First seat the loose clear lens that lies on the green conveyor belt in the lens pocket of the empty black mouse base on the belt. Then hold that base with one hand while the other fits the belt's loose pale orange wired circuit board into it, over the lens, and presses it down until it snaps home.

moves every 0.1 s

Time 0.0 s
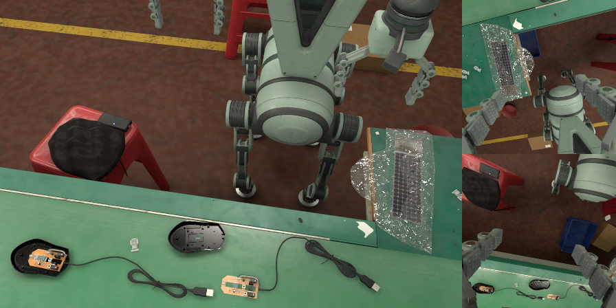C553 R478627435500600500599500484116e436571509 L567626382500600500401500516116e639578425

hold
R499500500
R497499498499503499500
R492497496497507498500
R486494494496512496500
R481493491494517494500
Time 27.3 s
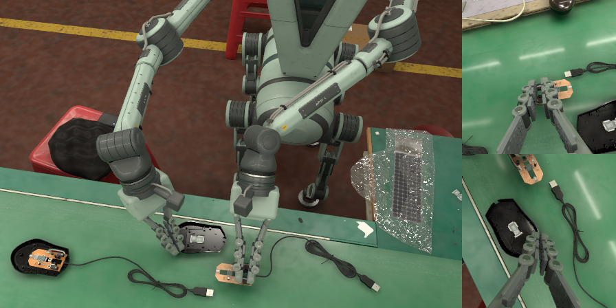C553 R473680334528591470427500432002e461637436 L507674320490571430401500513008e579613413

R499501500 L472497538500494500500
L472500538500495500500
L476502533501495500500
L484507522e487508504
R500501500 L492511510500498500500e495514500
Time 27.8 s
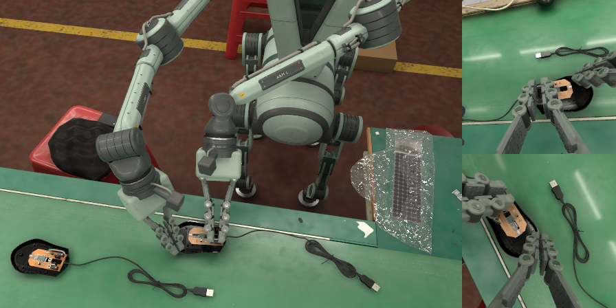C553 R473680334528591470427500432002e461637436 L494674338497571430400500504008e570611417

L497509503e499510499
hold
R500501500
hold
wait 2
L500504500
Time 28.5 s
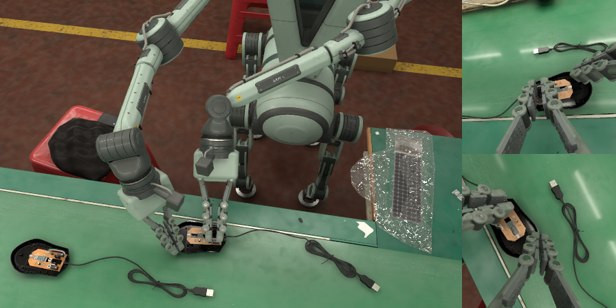C553 R473680334528591470427500432002e461637436 L493676339498571430400500503008e570614417

L499506501500499500500
L499506501
L500505500
L501505500
L500504500
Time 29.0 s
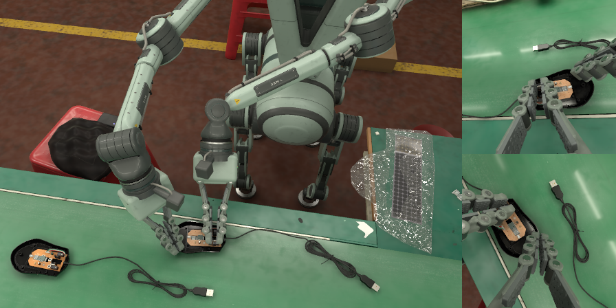C553 R473680334528591470427500432002e461637436 L493679339498571429400500503008e569616417

L499505500500500498500
L499507500500500495500
L499509500500500493500
L499512500501500493500
L499514500501500494500e488516507
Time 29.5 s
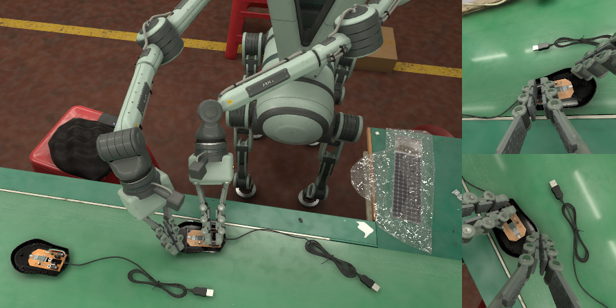C553 R473680334528591470427500432002e461637436 L493679339504570429400508502008e564619420

L500514501501500495500e490517504
L500514500
hold
L500514500503500499500
hold
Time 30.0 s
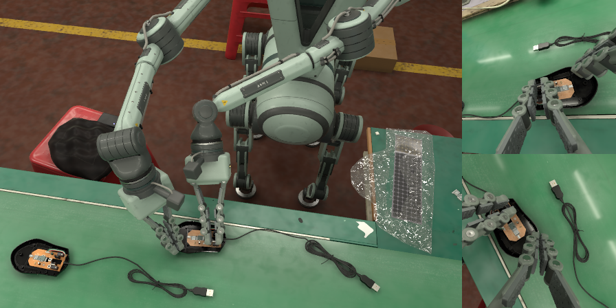C553 R473680334528591470427500432002e461637436 L493680339508569428401513502008e562622421

hold
L501510500503501504500
L501506500503501508500
L501503500502500508500
L501500500502500507500
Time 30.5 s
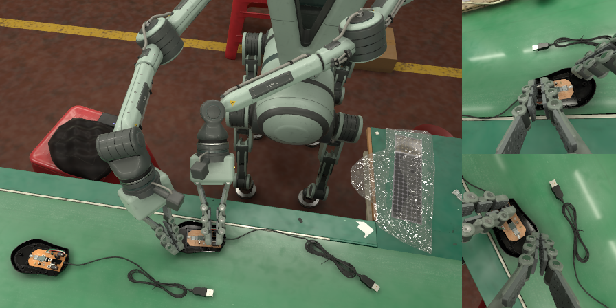C553 R473680334528591470427500432002e461637436 L493680339501570429400504503008e568619418

L501498500
L500497500
L500497500
hold
L500499500499500501500
